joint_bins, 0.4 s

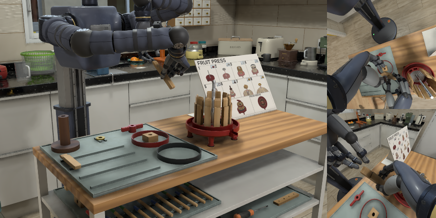R joints 84 23 -80 61 130 -93 -39, 516 -62 247, -56 -1 -83, -1 100 0, 17, tips 15 29 124, 23 61 125, 6 62 125, -10 43 56, -22 42 51. L joints 107 6 -87 94 105 -93 -89, 452 -56 312, 63 1 -77, 77 3 63, 26, tips 15 -26 124, 24 -67 125, 6 -67 125, -10 -40 66, -21 -39 59. Torso joints 808. Base. Camera 1328 -1183 499, -57 78 -27, 81 59 0

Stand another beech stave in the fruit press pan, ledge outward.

128 123 129 123 129 126 129 7 128 128 128 128 128 128 128 128 128 128 128 128 128 128 128 122 126 120 123 119 133 121 69 128 128 128 128 128 128 128 128 128 128 128 128 128 128 128 128 128 128 128
